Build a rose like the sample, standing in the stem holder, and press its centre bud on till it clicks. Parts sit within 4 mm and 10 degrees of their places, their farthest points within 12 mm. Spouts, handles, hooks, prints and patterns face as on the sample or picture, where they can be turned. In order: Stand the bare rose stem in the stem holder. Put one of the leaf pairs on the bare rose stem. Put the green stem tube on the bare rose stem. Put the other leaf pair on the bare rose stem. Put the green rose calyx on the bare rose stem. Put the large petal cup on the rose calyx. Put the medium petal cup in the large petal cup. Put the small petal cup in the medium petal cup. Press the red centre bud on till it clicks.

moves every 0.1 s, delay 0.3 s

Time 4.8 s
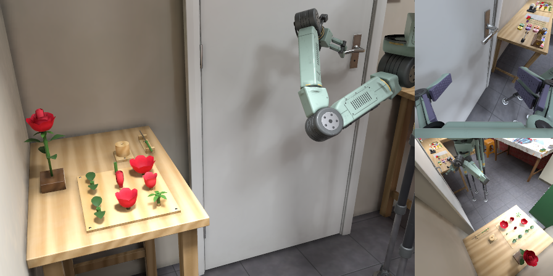C524 R618590642551556566580499439120e594628549

hold
B503501502
B510502508
B520505516
B530508525
B539510532
B547512538
B553514544
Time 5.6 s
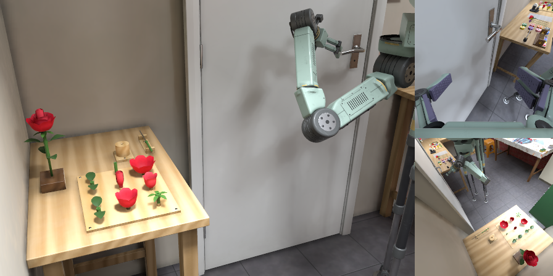C524 R607590639547556568582500443120e588628544

B560517550
B563518552
B565518554
B568519556
B567519555
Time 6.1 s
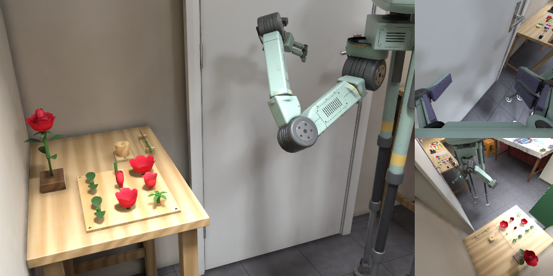C524 R568590621536556575590499457120e564628525

B564518554
B561517552
B557516547
B550514541
B542511535
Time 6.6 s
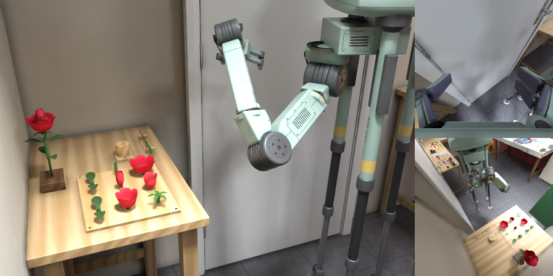C524 R525590591520556581597499476120e541628496

B533508528
B525506520
B515504512
hold
hold
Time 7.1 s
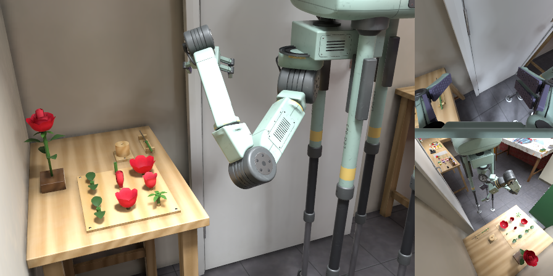C524 R502590569510556582599499488120e530628477

hold
hold
hold
hold
R496504502497499500460
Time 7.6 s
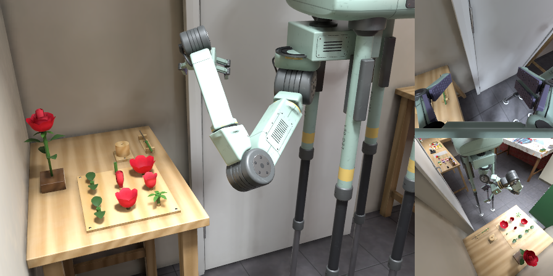C524 R501590568510556582599499489120e529628475

R490509505493498499460
R482516509488496498460
R477521512484495498460
R474523514482494498460
R474524514482494499460
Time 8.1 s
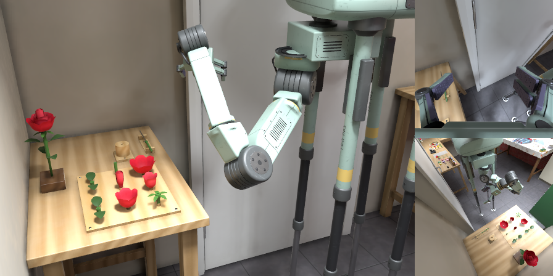C524 R497593569508563577600497492109e526624475

R473524513482493499460
R473523513482493498460
R473523513482494498460
R474523513482494499460
R474524513482494499468
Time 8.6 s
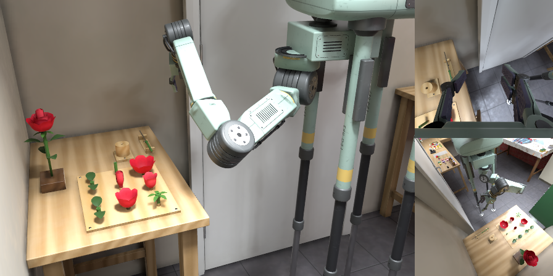C524 R483606577504584554600492504063e514607479

R474523513482494499500
R473523513482494498500
R474522513482493498500e476469532
R474523514482493499500e478463536
R474522513482494499500e479470539
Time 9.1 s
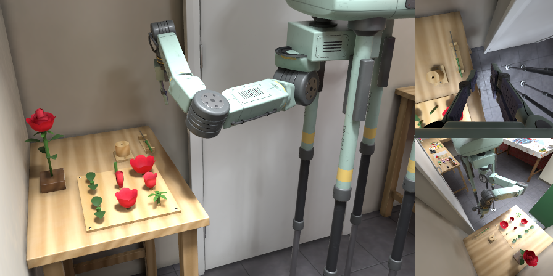C524 R468619584504598521598492519022e500592491

R474523513482494499500e479476544
R473524513482494499500e481476548
R473524513484495499500e483485548
R474525514486496499500e484498547
R477526513490497499500e488507537
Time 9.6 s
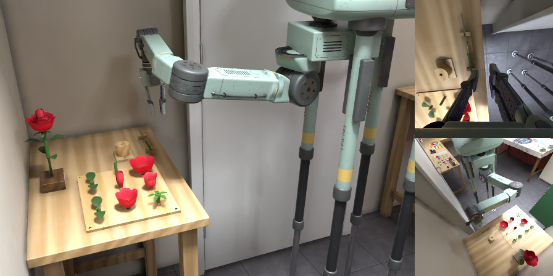C524 R455630590507599491595496530022e488577513

R481525510494498500500
R486521507
R491515506
R495508503
hold
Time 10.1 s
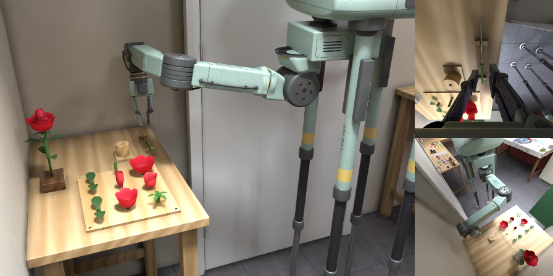C524 R444643596510596476593500536022e482579532

R500500500500500500500
hold
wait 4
R500504501
R500509501
R501516501
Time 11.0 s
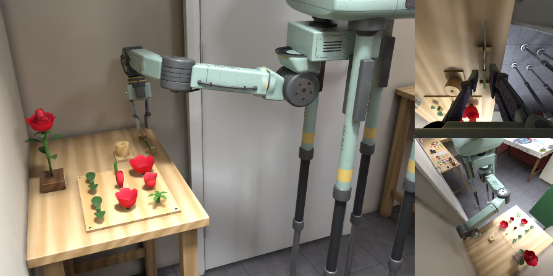C524 R443645597509597476593500536022e482581533

R501521501
R501521501500499501500
R500518501
R500513500
R500509500
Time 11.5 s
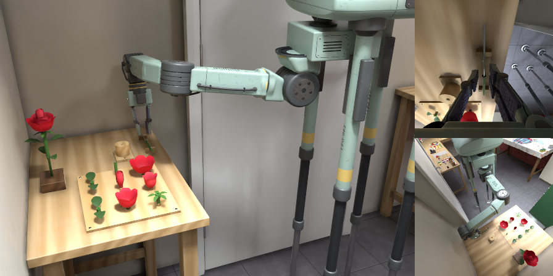C524 R443653597509597476593500536022e481585534

R500505500
hold
hold
R500500500500500500478
hold
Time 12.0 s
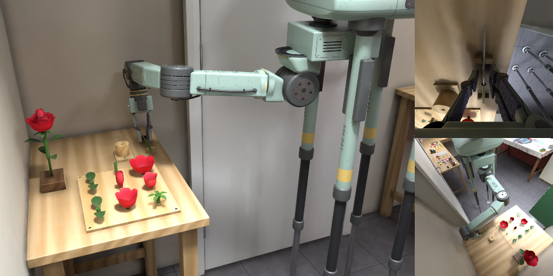C524 R443657597509597476593501536022e481587534

hold
hold
hold
hold
hold
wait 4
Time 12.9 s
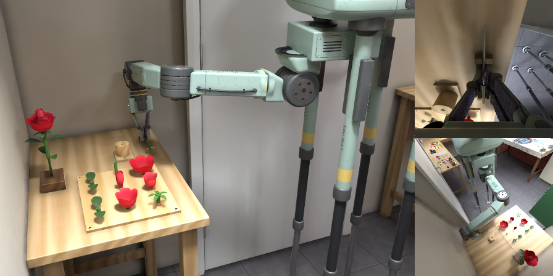C524 R443657597509597476593501536003e481587534

hold
hold
hold
R500493500
R500485500501500500500
R498475499505500502500
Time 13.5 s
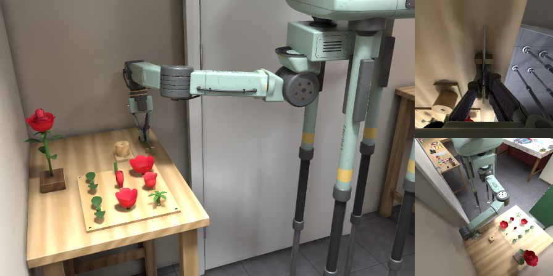C524 R443657597509597476593501536003e481587534

R495469498510500503500
R493469497515500505500
R493475496517500506500
R493478494517500506500
R493478493518500506500
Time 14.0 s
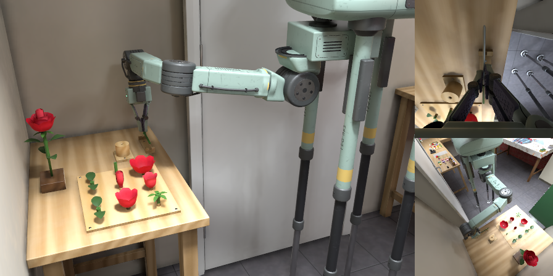C524 R441645597504599489593500536003e483582525

R494479492518500506500
R494480491518500507500
R494481490518500507500
R494481489518500506500
R495482487518501506500
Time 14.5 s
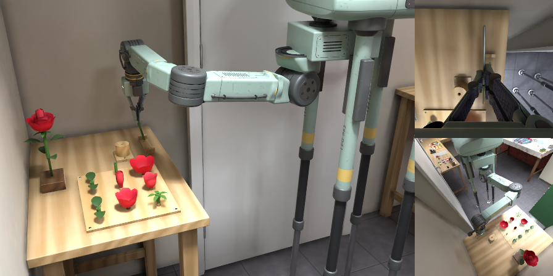C524 R438633593492598521593500536003e491584505

R496483487518501506500
R496484486518500506500
R496485486518500507500
R496487485518500507500
R497488484518500506500
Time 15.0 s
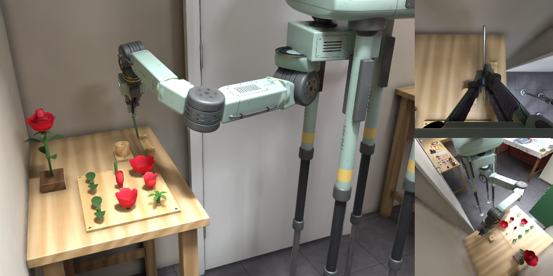C524 R435624586481584551593499536003e503595488

R497488483518500506500
R497490484517500507500
R495494483517500507500
R494498482518500506500
R492504481518500506500
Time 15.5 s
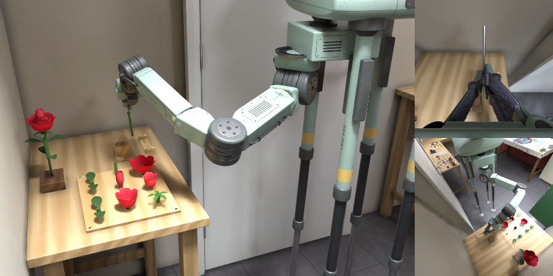C524 R434617578472560575593500536003e516614479

R491508483517500507500
R492510486514500506500
R493509489511500504500
R496505495506500502500
hold
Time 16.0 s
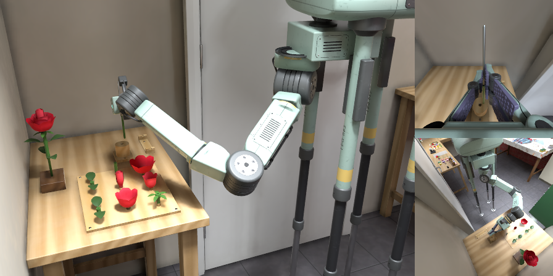C524 R430619568466531589593500536003e526637481

R500500500
hold
hold
R501503500
R502505499
R501507499
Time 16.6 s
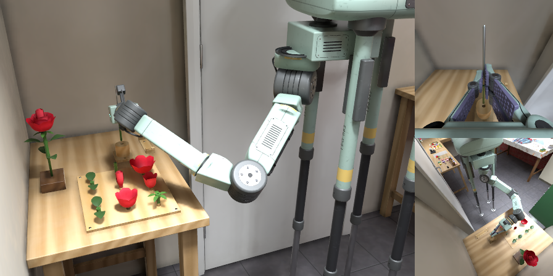C524 R429621567466526590593500536003e528641483

R500507499
R500506500
R500506500
R500505500
R500505500
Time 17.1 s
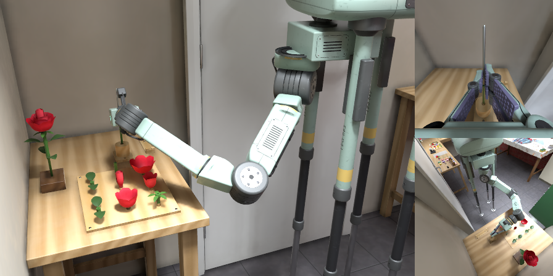C524 R429623567466526590593500536003e529643483

hold
hold
hold
R500505500
R500510501
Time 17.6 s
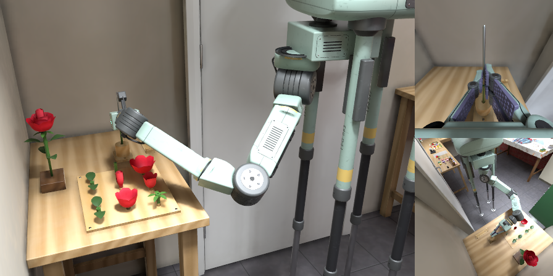C524 R429626567466526590593500536003e529644484

R500514501
R500515500
R499514500
R499509500
R500504500
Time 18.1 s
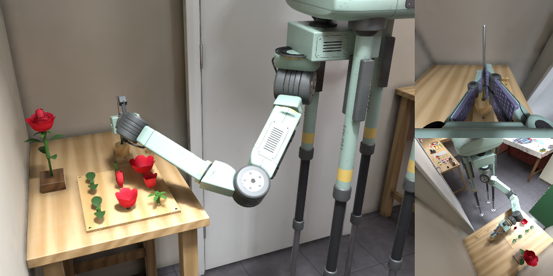C524 R429631567466526590593500536003e531646485

hold
hold
R500501500500501500524
hold
hold
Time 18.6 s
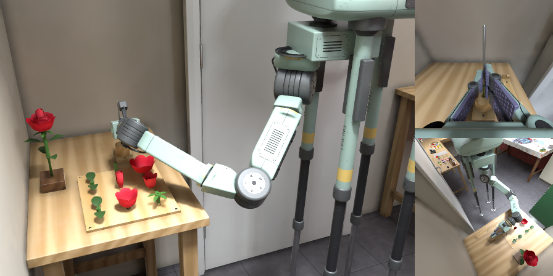C524 R429633567466526590593500536003e531648486

hold
hold
hold
hold
hold
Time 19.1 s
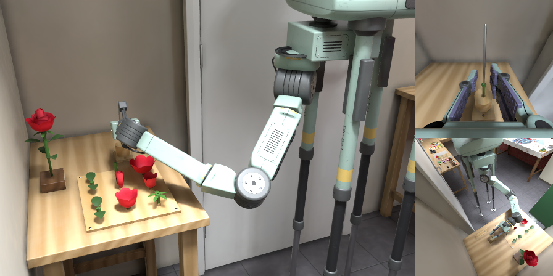C524 R429633567467526591594500535030e531648486

hold
hold
hold
hold
hold
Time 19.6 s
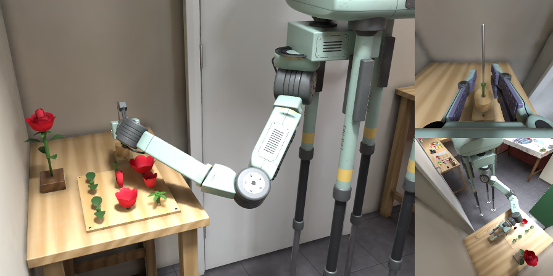C524 R429633567466526591594500535030e531648486

hold
R502497495
R504494487
R506490474498499499500
R507488464495500498516
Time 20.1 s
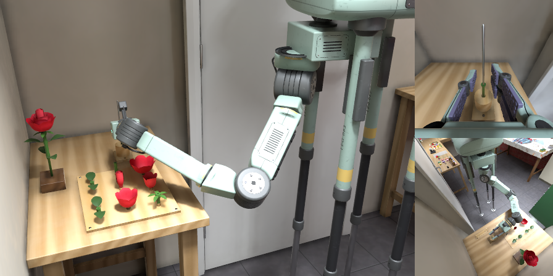C524 R429633566467526591594500535030e531647486

R503493460490500496500
R497501463485500494500
R493506466482500493500
R491508467481500493500
R491509470482500493500
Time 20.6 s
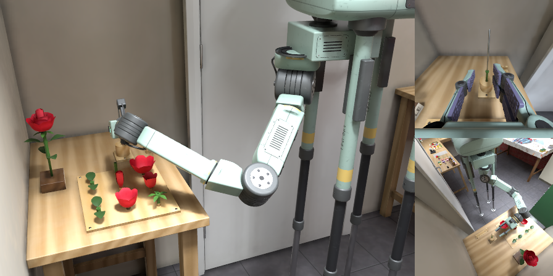C524 R431630549468540586593500535045e533638478

R490509469482500493500
R491508469482500493500
R491508470482500494500
R491508470482500494500
R491509468482499493500
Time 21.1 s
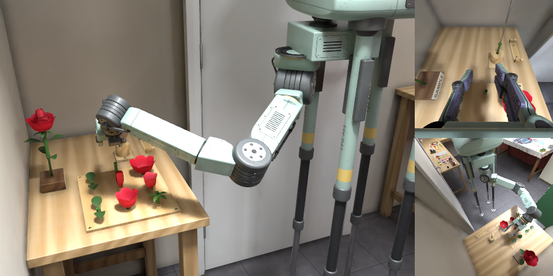C524 R426634530476571566594499535046e526618473

R490511467482499494500
R490515468483500494500
R491519470487500496500
R493521475492500497500
R495519482496500499500
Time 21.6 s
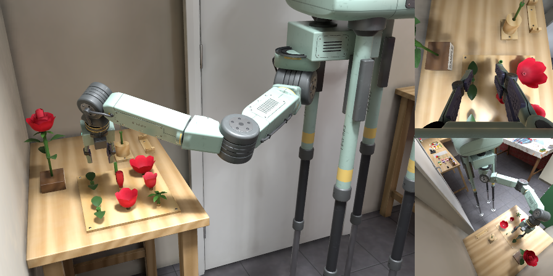C524 R421640515484589543593499536046e519603475

R496514488
R498508494499499500500
hold
hold
hold
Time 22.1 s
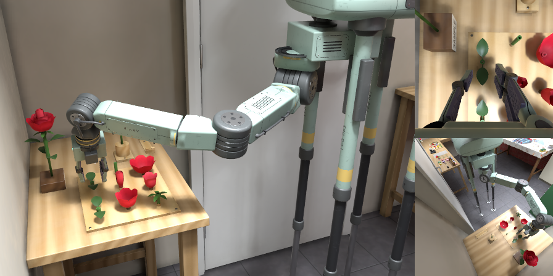C524 R419648506487593536593500536046e516604476

hold
R500504500
R499508500500501500500
R499512500
R499513501
R499512501499500500500
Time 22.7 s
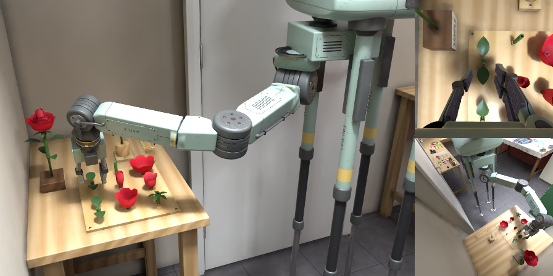C524 R419649506487593535593500536046e516604476

R500509500
R500505500
hold
hold
R500500500500500500479
